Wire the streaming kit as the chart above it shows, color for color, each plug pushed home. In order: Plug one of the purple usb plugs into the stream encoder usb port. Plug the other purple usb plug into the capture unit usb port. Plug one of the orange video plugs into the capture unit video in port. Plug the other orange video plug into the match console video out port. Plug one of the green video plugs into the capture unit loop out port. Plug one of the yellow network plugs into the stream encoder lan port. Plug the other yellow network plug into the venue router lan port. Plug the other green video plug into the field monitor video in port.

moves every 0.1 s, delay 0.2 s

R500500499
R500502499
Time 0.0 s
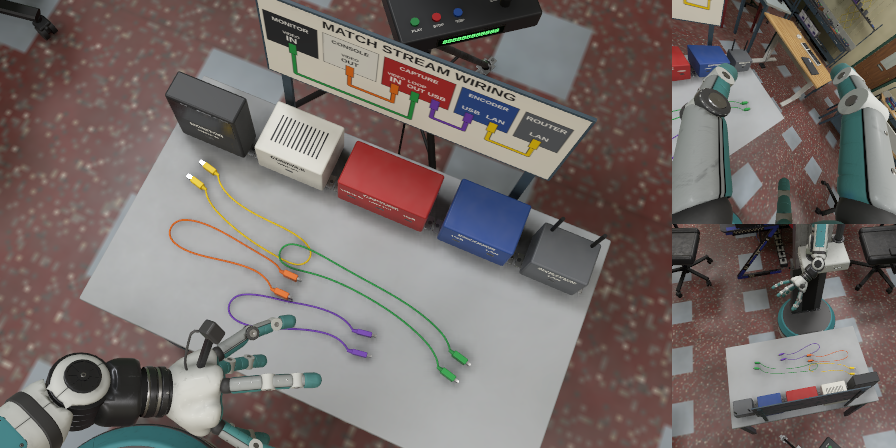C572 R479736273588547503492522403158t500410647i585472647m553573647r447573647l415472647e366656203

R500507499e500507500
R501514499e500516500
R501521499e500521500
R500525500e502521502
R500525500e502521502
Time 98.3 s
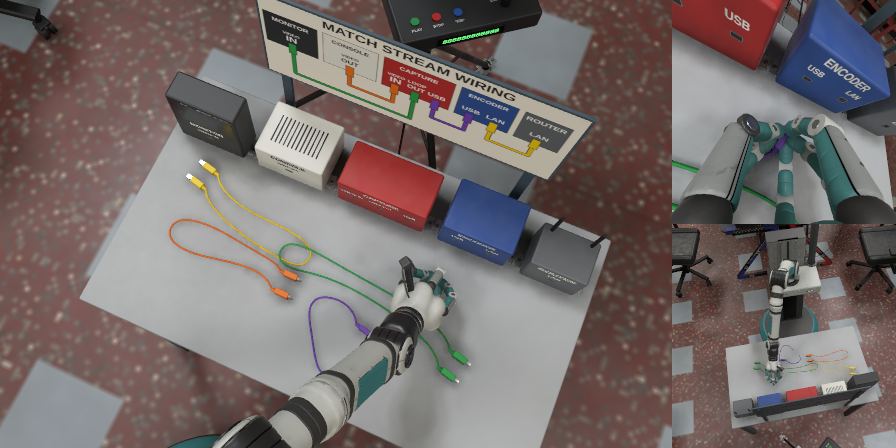C572 R545838333542566562567523430010t500488643i514495644m507509643r493514644l486493644e470720247

R499492499l505504497
hold
hold
R501488499508502504500t500504498i491503494m497496497r504490494l508505495
R502477498515504509500t500510494i482506488m492489491r509483488l517508489
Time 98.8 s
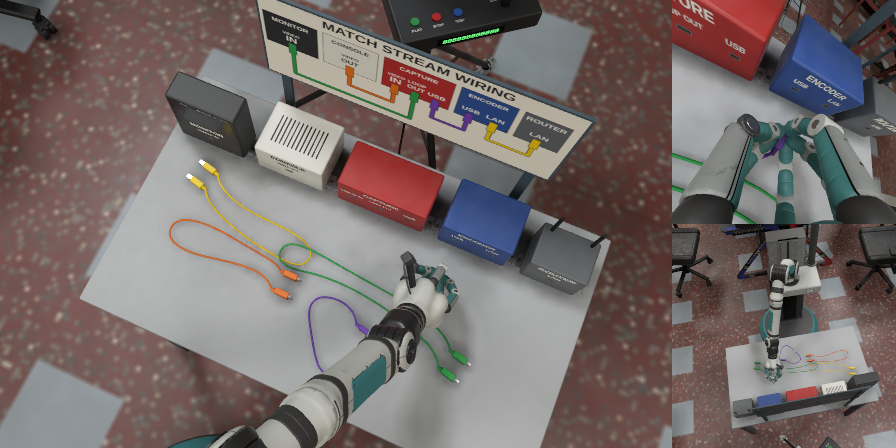C572 R545833333542566562567523430010t500488643i514495644m507509642r493514644l486493644e468717246

R503476498520505515500t500513492i478508484m489486488r512480484l521510485
R503483499522505520500r511480485
R504490499522504525500t500510493m490486488r509481486l518510486
R504494499521502529500i482506486r509481486
R505498500520501531500
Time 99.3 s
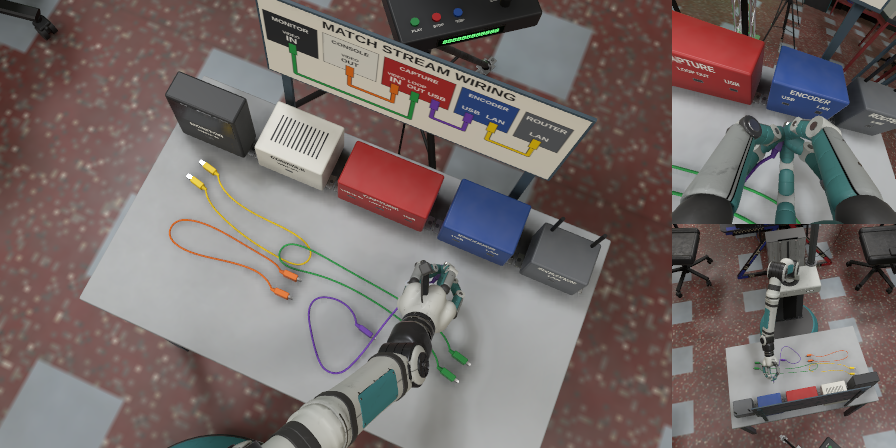C572 R546824333533554578551559437003t500492641i510497642m505506640r496512643l488493643e472716240

R506502501518499532500
R506505501516497533500
R506507502515496534500
R507510503513494533500
R507513505511492530500
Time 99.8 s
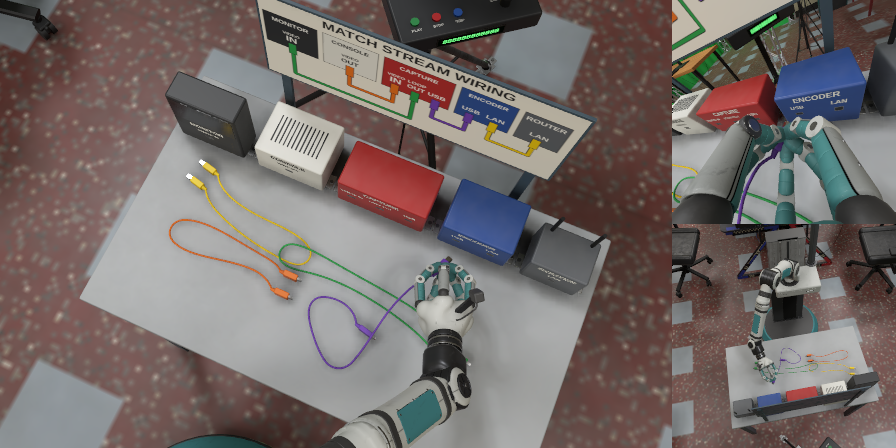C572 R548824334505537593506593463003t500492641i510496642m505506640r496512643l488493643e486730239

R507514506508491525500
R506514506506490520500
R505513507505491515500
R505514508504492510500t500507496i485505489m492490492r507483488l516509489
R505513510503495504500t500503498i490504493m495494495r504488492l511507492
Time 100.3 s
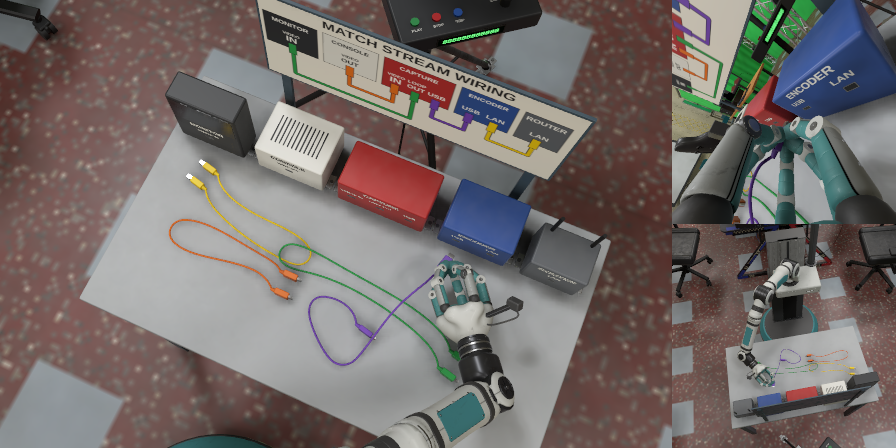C572 R552831337477518596466591475003t500492641i510496642m505506640r496512643l488493643e498757241

R505511510502498499500
R502505506
R500501502501500499500l511507492
hold
hold
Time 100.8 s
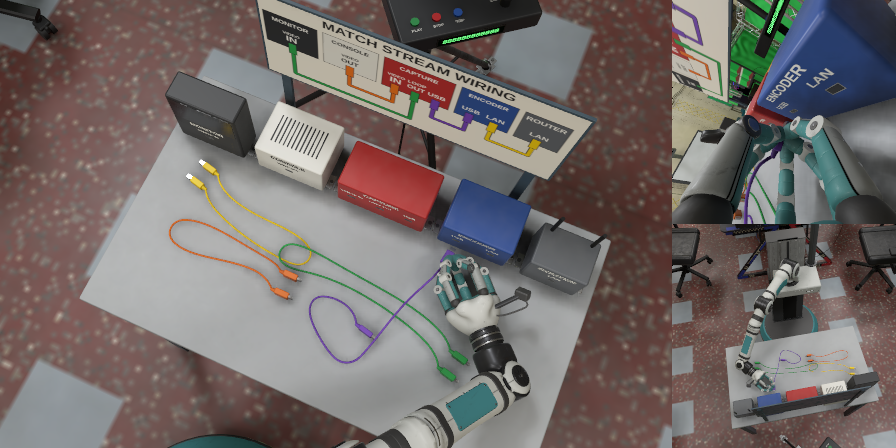C572 R554837342469513594464590475004t500491641i510496642m505506640r496512643l488493643e499770243

R497494496496501492500
R494490493492502484500
R493487492489501475500t500505497i488504491m494493494r505486491l513508491
R493491493488499470500t500504498i489504493m495494496r505487492l511507493
R494493496488496467500t500506497i487505491m494492494r506485490l514508491
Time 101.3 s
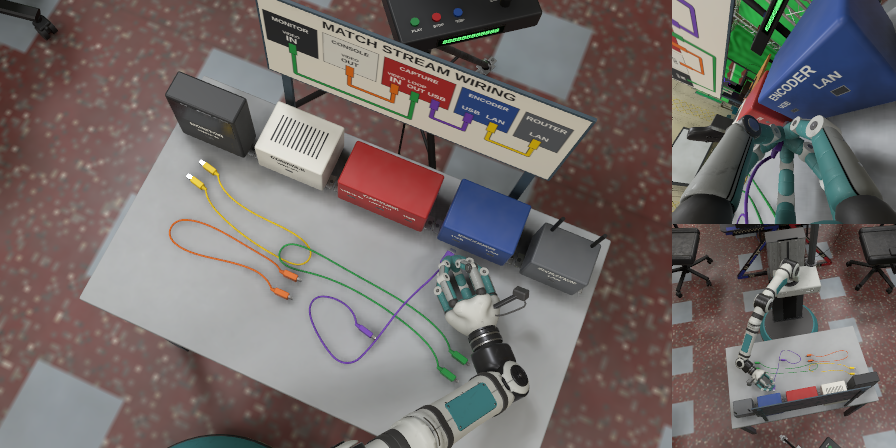C572 R553835340474524593477593470004t500491641i510496642m505506640r496512643l488493643e497755242

R495496497487494466500t500508495i484506488m492490491r508483487l516509488
R495498497487492466500t500509494i482506486m491488489r509481486l519510486
R495500498487490467500
R495503498486489468500t500509494r509481486
R495505499485487469500
